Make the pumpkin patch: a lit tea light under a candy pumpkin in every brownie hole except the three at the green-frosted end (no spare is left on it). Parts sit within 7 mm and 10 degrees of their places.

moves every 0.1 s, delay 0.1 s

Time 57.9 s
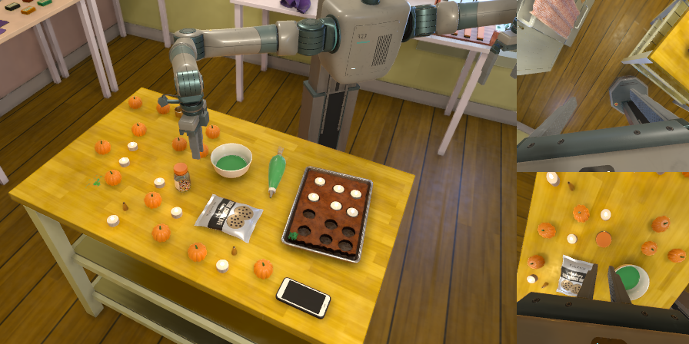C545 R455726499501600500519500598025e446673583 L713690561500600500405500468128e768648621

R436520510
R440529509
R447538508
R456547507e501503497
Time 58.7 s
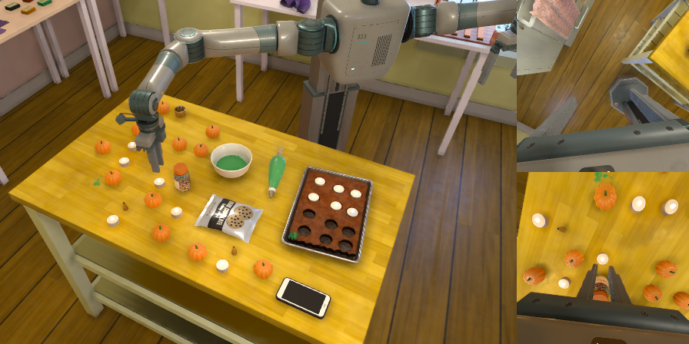C545 R421749504501600500519500598025e445675585 L713690561500600500405500468128e768649621

R499518501
hold
R501502501
hold
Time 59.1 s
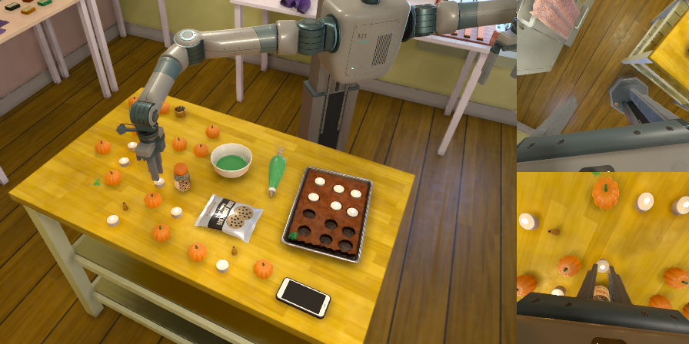C545 R419758504500600500519500598025e445676584 L713690561500600500405500468128e768648621

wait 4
R501498501
R502498501
hold
hold
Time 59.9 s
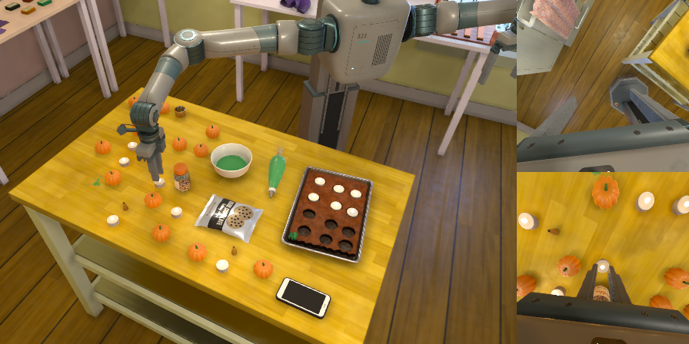C545 R419758504500600500519500598025e445676584 L713690561500600500405500468128e768648621

hold
R500506501
R500513501
R500515501
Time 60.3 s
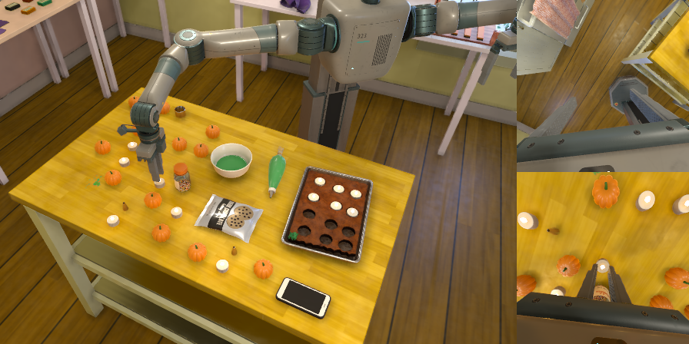C545 R419759504500600500519500598025e445676584 L713690561500600500405500468128e768648621

R501511501
R501506501
hold
hold
